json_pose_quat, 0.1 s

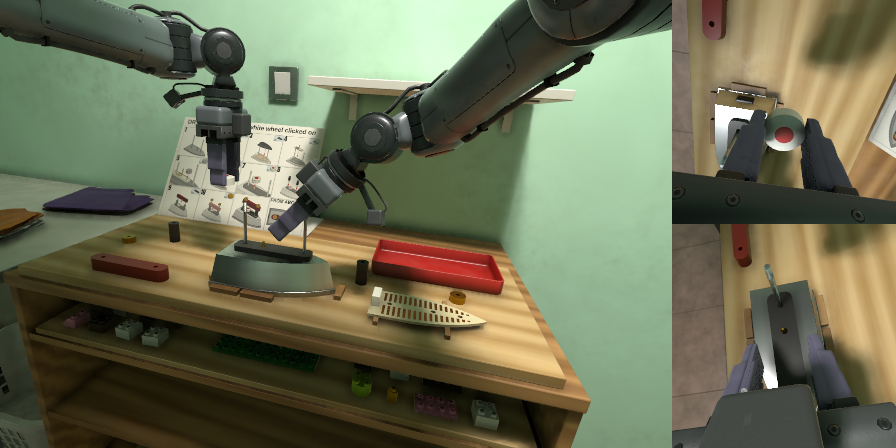R 318 -10 128, -1 68 -73, 100 2 0, 44. L 373 134 185, 0 0 -100, 100 1 0, 35. Base. Camera -204 -221 321, 92 22 -31, 25 -97 7
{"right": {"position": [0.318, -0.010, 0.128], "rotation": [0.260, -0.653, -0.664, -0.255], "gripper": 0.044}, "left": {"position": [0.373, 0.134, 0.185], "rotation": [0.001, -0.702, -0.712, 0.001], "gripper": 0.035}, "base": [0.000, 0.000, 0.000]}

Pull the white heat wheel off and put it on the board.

{"right": {"position": [0.317, -0.005, 0.130], "rotation": [0.205, -0.671, -0.684, -0.201], "gripper": 0.046}, "left": {"position": [0.390, 0.166, 0.148], "rotation": [0.000, -0.702, -0.713, 0.000], "gripper": 0.000}}
